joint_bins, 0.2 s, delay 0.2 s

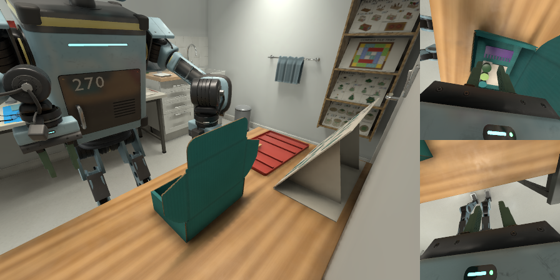R joints 83 55 -76 138 77 -96 81, 312 -209 157, -1 0 -100, 1 -100 0, 38. L joints 73 22 -58 92 58 -106 148, 495 118 117, 1 0 -100, 100 2 1, 34. Torso joints 479. Base. Camera 854 -231 442, -63 63 -45, 71 71 1

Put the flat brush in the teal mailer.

128 128 128 128 128 128 128 89 120 155 136 137 135 134 110 71 128 128 128 128
